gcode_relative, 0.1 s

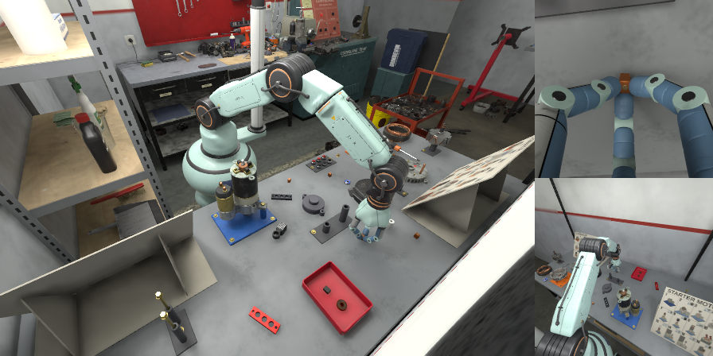R 587 196 33, 0 0 -100, 58 82 0, 6, tips 0 -12 146, 11 7 146, -6 4 146. Base. Camera 802 -302 658, -64 41 -65, 55 84 -1

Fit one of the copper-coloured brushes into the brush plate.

G91 G1 X0.0 Y0.0 Z7.0 A0.0 B0.0 C0.0 S0.0
